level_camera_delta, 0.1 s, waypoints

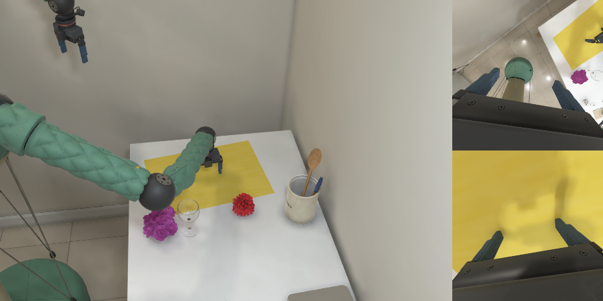R -76 1425 1413, 0 100 0, 96 0 27, 108. L -569 908 1531, 0 100 0, 80 0 -60, 110. Camera 1446, 0 67 74, 100 -1 0

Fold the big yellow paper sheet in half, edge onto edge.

R501512499500500500500 L500500500500500500500
